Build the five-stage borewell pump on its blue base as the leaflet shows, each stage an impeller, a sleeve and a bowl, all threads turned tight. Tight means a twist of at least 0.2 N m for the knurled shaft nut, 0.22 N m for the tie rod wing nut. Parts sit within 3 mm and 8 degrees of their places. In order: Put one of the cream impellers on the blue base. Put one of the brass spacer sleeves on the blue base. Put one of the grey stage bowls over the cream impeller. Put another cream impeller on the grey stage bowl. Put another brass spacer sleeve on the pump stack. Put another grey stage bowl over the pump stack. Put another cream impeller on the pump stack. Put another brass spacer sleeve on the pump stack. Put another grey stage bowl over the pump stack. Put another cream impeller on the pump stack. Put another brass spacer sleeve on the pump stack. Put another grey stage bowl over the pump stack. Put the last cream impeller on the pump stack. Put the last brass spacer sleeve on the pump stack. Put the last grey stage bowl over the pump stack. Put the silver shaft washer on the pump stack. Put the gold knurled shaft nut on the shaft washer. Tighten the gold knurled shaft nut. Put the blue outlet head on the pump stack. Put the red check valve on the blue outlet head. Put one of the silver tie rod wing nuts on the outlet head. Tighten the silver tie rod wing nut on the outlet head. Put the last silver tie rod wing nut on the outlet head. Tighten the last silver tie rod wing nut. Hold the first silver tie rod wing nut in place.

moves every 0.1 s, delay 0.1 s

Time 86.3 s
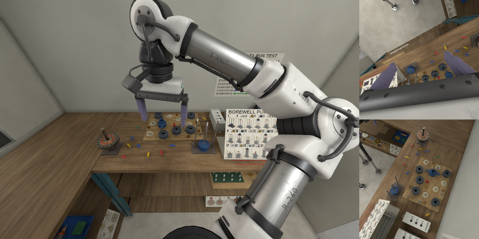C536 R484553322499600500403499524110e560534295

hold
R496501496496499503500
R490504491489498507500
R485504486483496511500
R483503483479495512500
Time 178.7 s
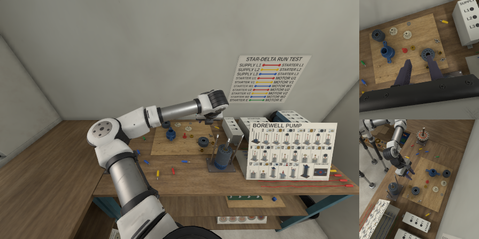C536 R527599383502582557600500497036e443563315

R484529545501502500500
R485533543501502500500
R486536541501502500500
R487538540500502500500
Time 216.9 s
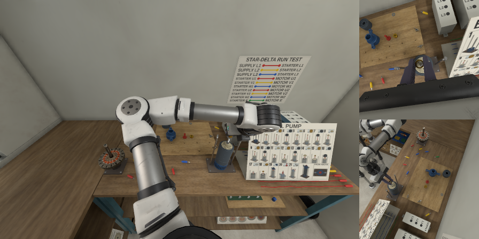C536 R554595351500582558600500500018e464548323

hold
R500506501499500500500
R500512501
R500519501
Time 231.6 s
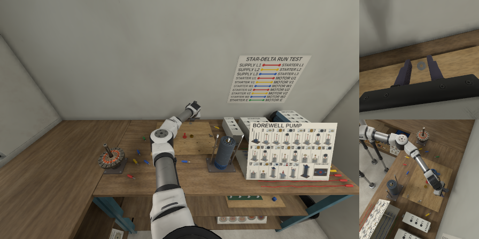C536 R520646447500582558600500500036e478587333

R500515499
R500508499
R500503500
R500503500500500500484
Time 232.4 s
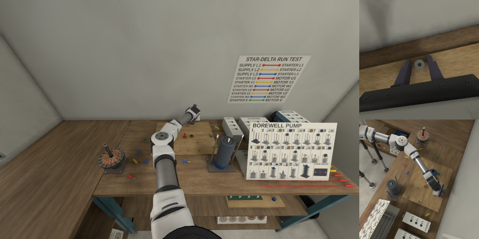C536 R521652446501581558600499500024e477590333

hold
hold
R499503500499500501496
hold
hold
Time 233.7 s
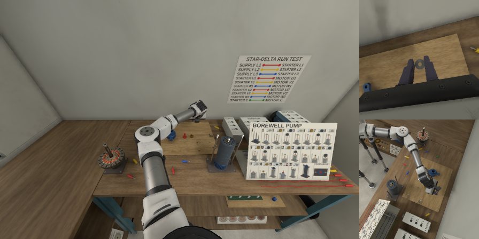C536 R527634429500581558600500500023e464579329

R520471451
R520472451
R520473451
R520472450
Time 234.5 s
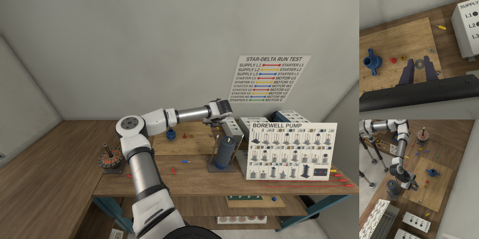C536 R542611389500581558600500500023e457564324

R519474449
R519475448
R519477448
R517480450
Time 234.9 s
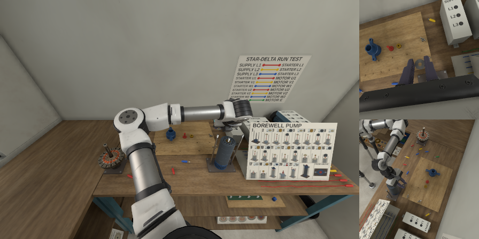C536 R549600369500582558600500500023e459557323

R513489460
R508498472
R504503486
R502502495
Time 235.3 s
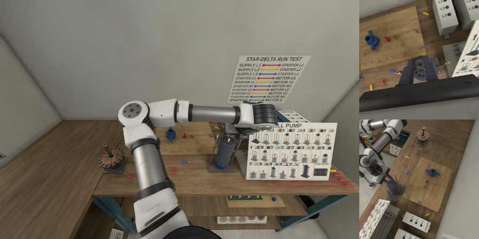C536 R554596352500582558600500500023e464551324

hold
hold
R500505500
R500509499
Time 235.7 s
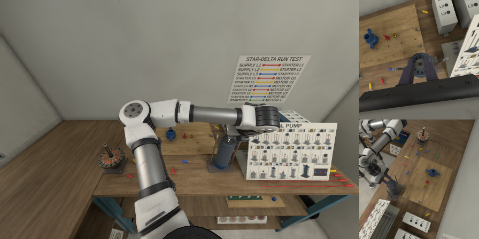C536 R554596351500582557600500500023e464551324

R500512499
R500512500
R500513500500500499500
R500512500
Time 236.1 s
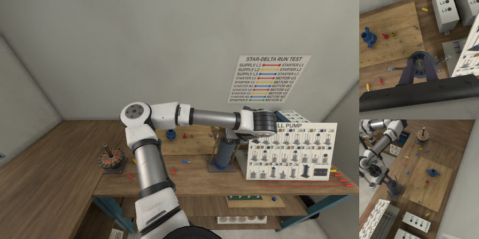C536 R554601351500582557600500500023e464553325

R500507500
hold
hold
R500501500500500501510
R500501500500500501504
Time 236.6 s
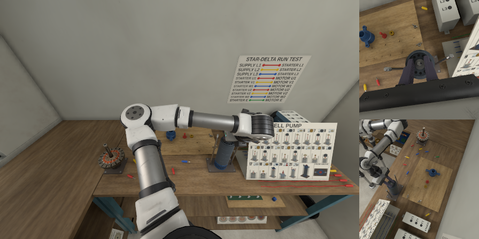C536 R554603351501582558600499500023e464555325

R500500501
R499495504
R496490510
R490490524
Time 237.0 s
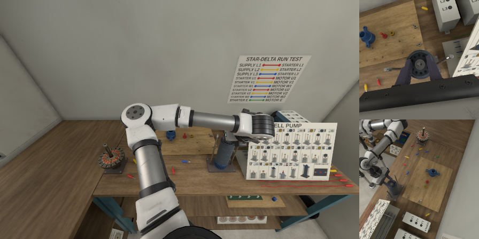C536 R554602352500582558600500500031e463554325

R484495539499501500500
R480503548496505500500
R478509548492509500500
R478514544489512500500
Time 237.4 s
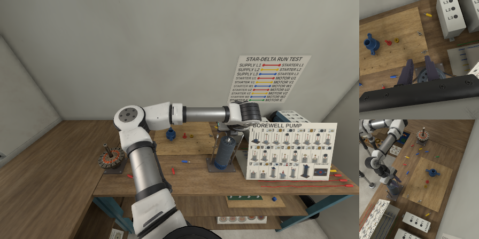C536 R549600365501583556600500498027e458556323

R478517540488513501510
R479520536488514502500
R479522533488515503514
R479525531488515503500e504521506
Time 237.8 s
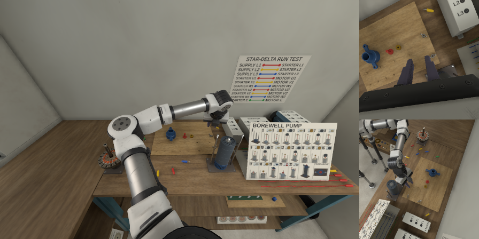C536 R541607382508591541598500480027e453564322

R478527529488515504500
R478530527488515505500
R478531525489515506500
R479535522489515506500
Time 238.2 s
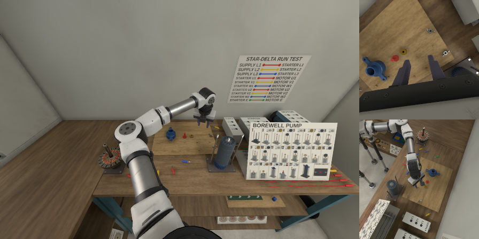C536 R531619395510597520591500458041e457572325

R479537520489514506500
R479542517490514507500
R480544514492512507500
R484541509494508505500
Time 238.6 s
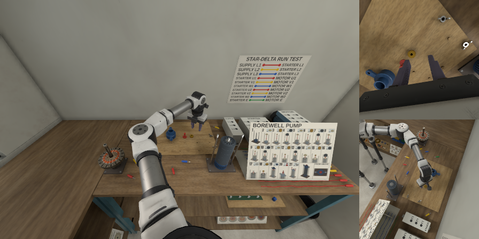C536 R524633402505600506582499442041e463577329

R490532505497504502500
R495518502
hold
hold
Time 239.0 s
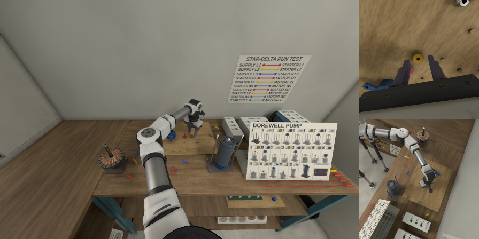C536 R519646404501600500577499436041e467583330

R500500500
hold
R500504500
R499509500
R499513500500500501500
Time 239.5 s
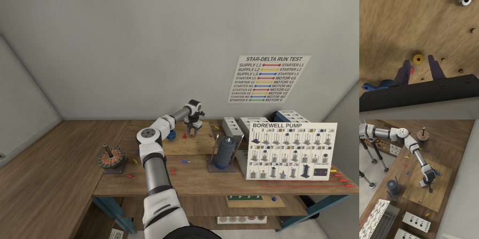C536 R519647405501600500577500436041e467583330

R499513500
R500509500
hold
R500501500
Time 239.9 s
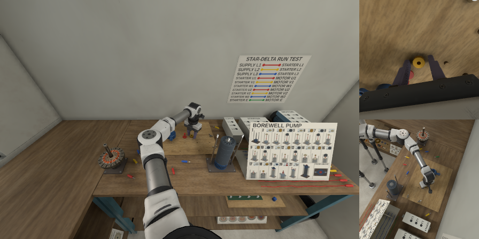C536 R518652405500600500577500436041e467585330

R500500500500500500472
hold
R500500500
hold
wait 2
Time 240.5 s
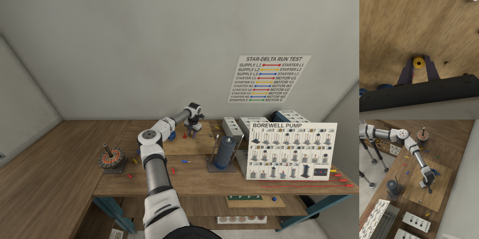C536 R518652405500600500577500436026e467585330

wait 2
R502488498
R504475494
R510461486500498500500
R517456477500495500500
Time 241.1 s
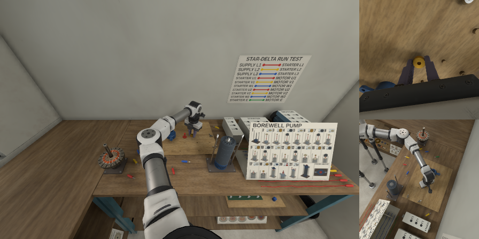C536 R520645403500600500577500436026e465581330

R522455470500490500500
R524457466500486500500
R525458465500483499500e494482496
R525459464499482499500
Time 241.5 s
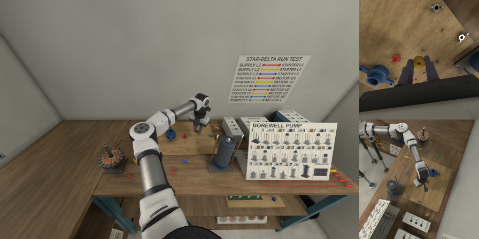C536 R527630393500600501584501446026e463574328

R526460463499482499500
R526461463499482500500
R527462462500481500500
R527463461500481500500
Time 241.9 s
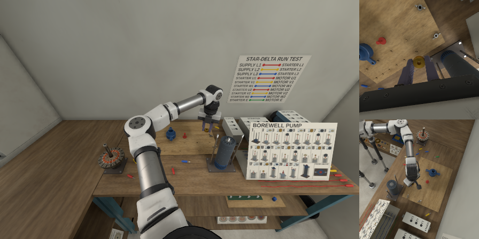C536 R538611376500600501596500471026e463564327

R527464459500482500500
R526466459499484499500
R525471458499488499500
R524479460499492500500
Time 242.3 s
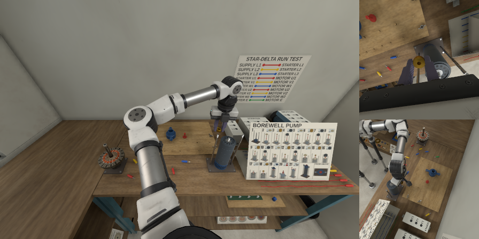C536 R548597360500600501600500495026e466554326

R518494470
R511508483
R504511494
R501505498500500499500
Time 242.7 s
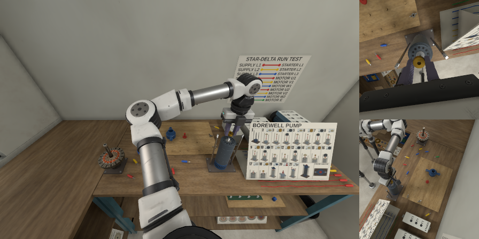C536 R554595350499600500600501500026e468552326

hold
hold
hold
R499504501
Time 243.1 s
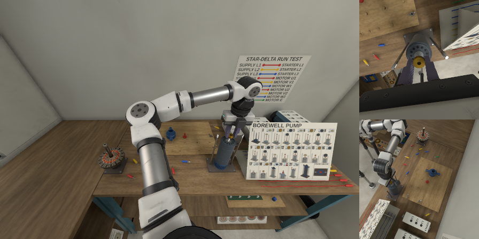C536 R554596349500600500600500500026e468553326

R499508501
R500510501
R500509500
R500508500
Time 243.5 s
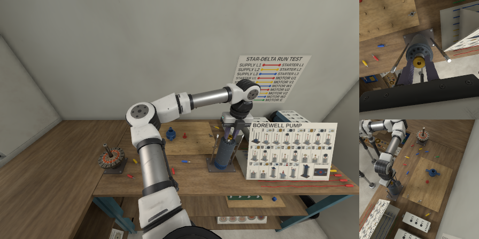C536 R554599350500600500600500500026e467554327

R500508500
R500505500
hold
hold
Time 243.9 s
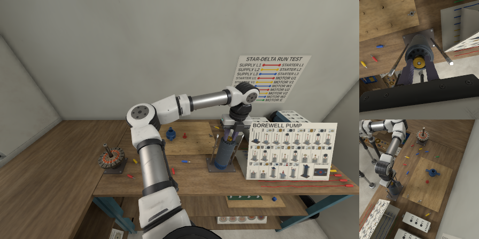C536 R554601350500600500600500500026e467555327

R500502500500500500510
hold
hold
hold
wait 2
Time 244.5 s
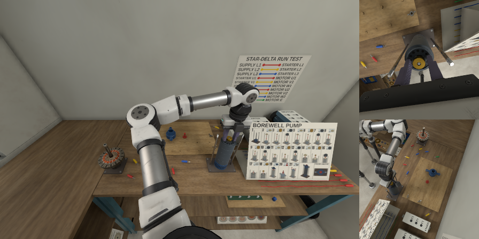C536 R554602349500600500600500500036e467556327

R500499500500495500500
R500500500500486500500e500499500
R500500500500474500500
R500501500500462500500
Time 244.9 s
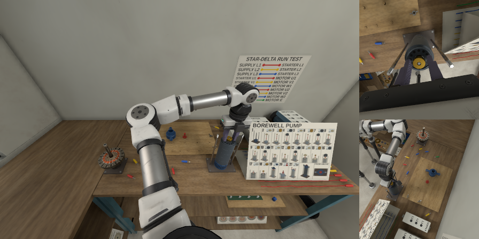C536 R554602349500600500599500512036e467555327

R500500500500454500500
R500500500500451499500
R500500500501456499500
R500501500500466500500e500493497
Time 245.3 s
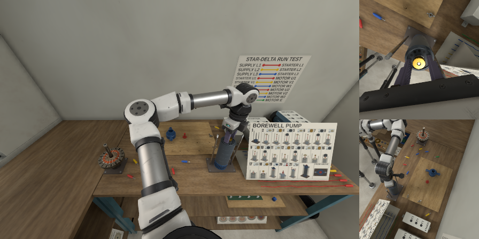C536 R554602350500600500573500568036e467551325

R500501499500478500500
hold
R500499500
hold
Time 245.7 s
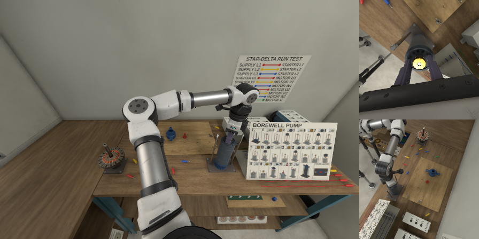C536 R554602349500600500553500585036e467548324

hold
R502500503
R503500507
R498500509
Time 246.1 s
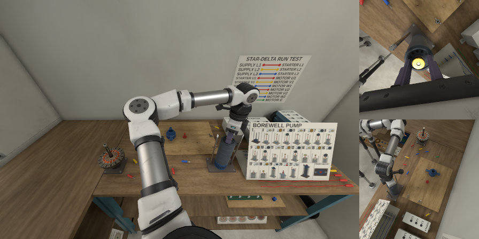C536 R555602351500600500553500585036e468548325

R491500510
R491500515
R497500519
R505500520
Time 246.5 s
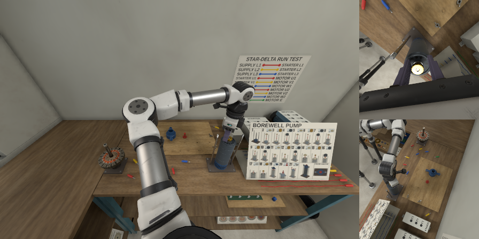C536 R552602355499600500553501585037e467549325

R513500517
R516500508
R517500501
R518499494
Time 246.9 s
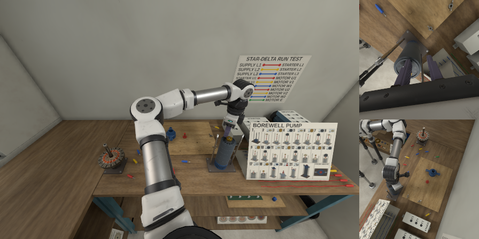C536 R556602360499600500553500585035e471550326

R518499489
R515500487
R511500486
R503500483
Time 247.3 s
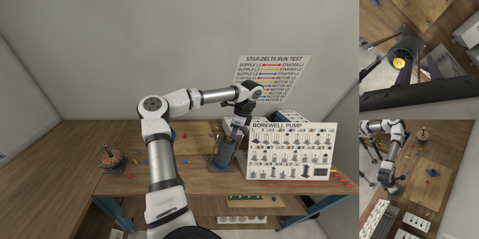C536 R563602355500600501553500585035e476549327

R495500482
R488500485
R485500490
R482500499e484503496
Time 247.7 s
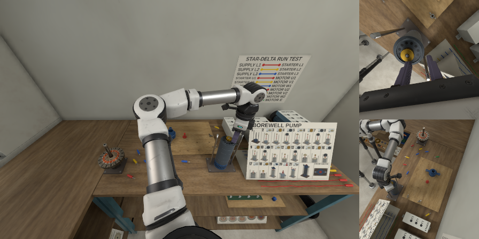C536 R561602350500600500553499585035e473548327

R480500507
R481500512
R484500514
R490500516
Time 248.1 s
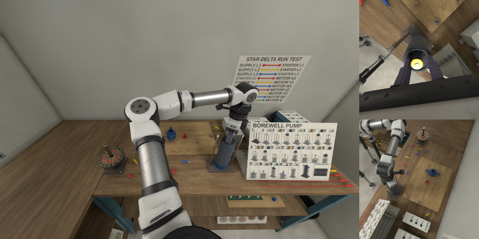C536 R554602351500600500553500585037e468549325

R497500519
R505500520
R512500516
R515500508
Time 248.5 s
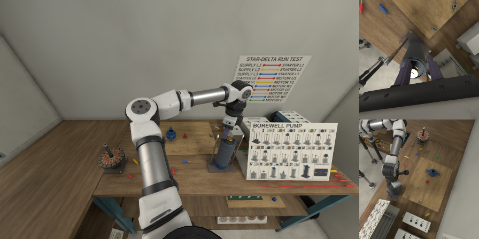C536 R553602358500600500553500585036e468550325

R517499501
R519499494
R518499489
R514499487
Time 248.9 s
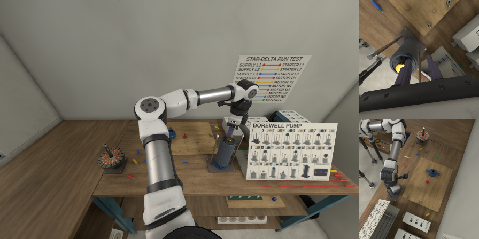C536 R559602358499600500553500585035e474550327

R511500486
R504500483
R496500482
R488500485
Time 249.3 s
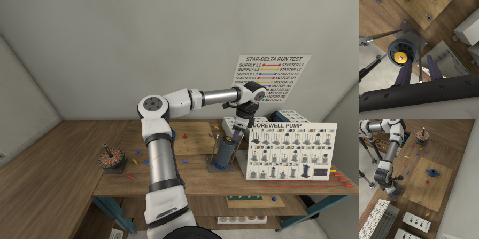C536 R563602353500600501553499585035e476549328

R485500490
R481500499
R480500507
R481500512e487505497
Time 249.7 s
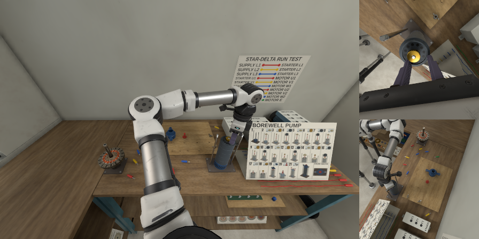C536 R557602349500600500553500585037e470548326

R484499514
R490500516
R497499519
R506499520
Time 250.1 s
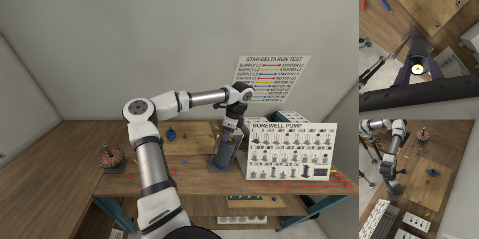C536 R552602354499600500553501585037e467550325

R512499516
R515500508
R517500501
R518500494
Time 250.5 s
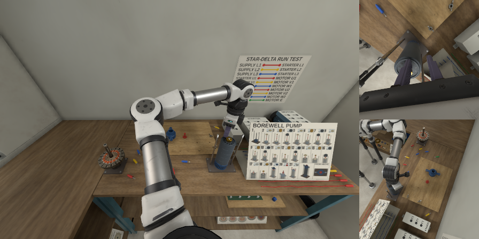C536 R556602360499600500553500585035e471550326

R518500490
R517500487
R516500485
R508500482
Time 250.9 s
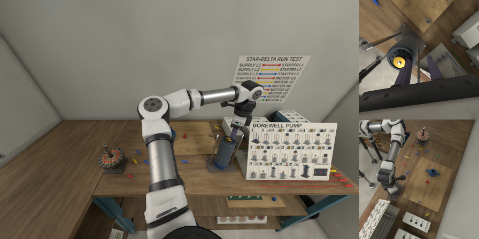C536 R563602356500600500553500585035e476550328

R497500480
R487500483
R482500487
R480500496
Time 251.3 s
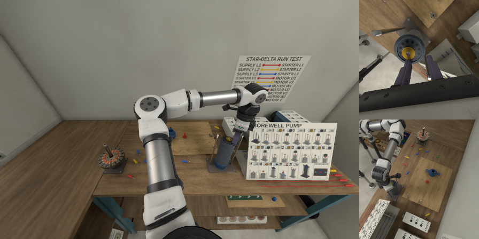C536 R561602349500600501553500585036e474548327

R480501504
R486501505
R494501503
hold
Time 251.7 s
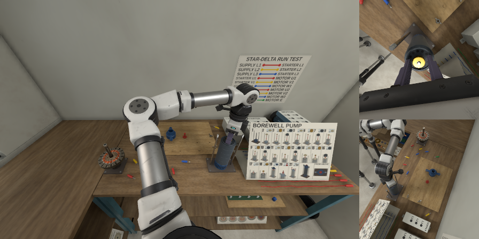C536 R554603349500600500553500585036e467548324

hold
hold
R500500500500500500477
hold
hold
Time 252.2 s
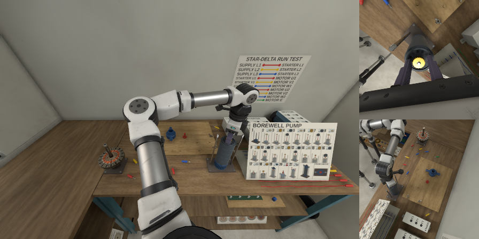C536 R554603350500600500553500585036e467548324

hold
hold
hold
R500500500500512500500
R500500500500533500500e500513505
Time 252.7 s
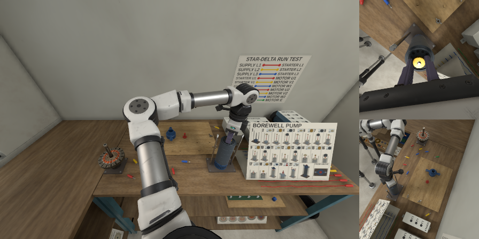C536 R554603349500600500553500585026e467549325

R500500500500551500500
R500500500499558501500
R500500500499559501500
R500500500499559501500
